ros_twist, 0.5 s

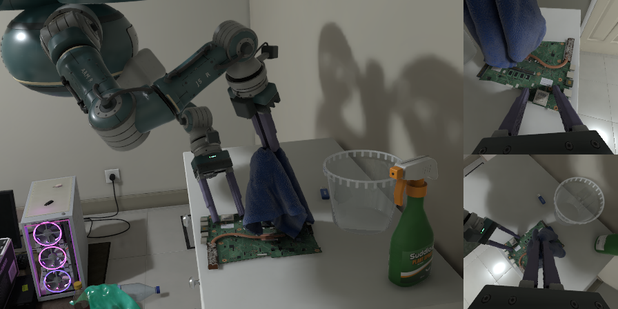R 364 -320 1155, 31 29 -91, 62 -78 -4, 6. L 290 -225 968, 15 -64 -76, -97 -23 0, 50. Camera 124 -1236 1512, 16 91 -37, 98 -20 -6

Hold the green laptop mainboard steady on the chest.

right_twist: {linear: {x: -0.019, y: 0.027, z: -0.169}, angular: {x: 0.00, y: 0.00, z: 0.00}}
right_gripper: {position: 0.004}
left_twist: {linear: {x: 0.000, y: 0.000, z: 0.000}, angular: {x: 0.00, y: 0.00, z: 0.00}}
left_gripper: {position: 0.050}
